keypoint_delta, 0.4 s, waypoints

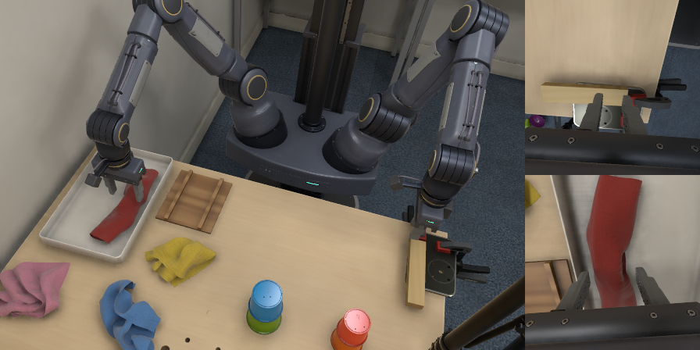R -288 927 708, 0 100 0, -96 0 27, 62. L 406 875 592, 0 100 0, 28 0 96, 26. Base. Camera 988, 4 76 64, 100 -6 0

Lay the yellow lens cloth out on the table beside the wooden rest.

R510466489538499489461499511 L500500500500500500500500500 B500500500
